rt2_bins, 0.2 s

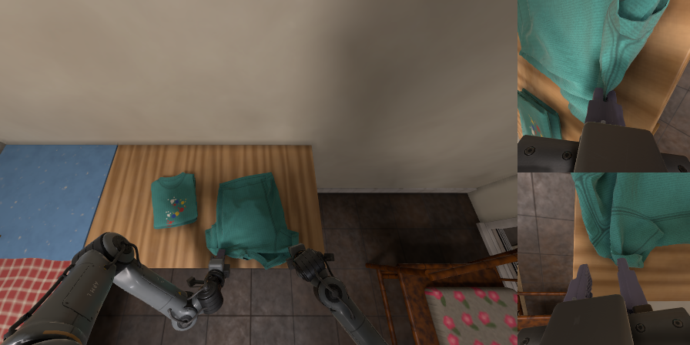R 239 -137 100, 13 2 -99, 94 31 13, 35. L 253 152 33, 64 0 -77, -77 0 -64, 4. Base. Head 0 66. Camera 219 0 925, 41 0 -91, 0 -100 0

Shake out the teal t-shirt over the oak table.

0 129 134 124 125 136 149 160 128 128 128 128 128 128 255 128 128 128 128 128
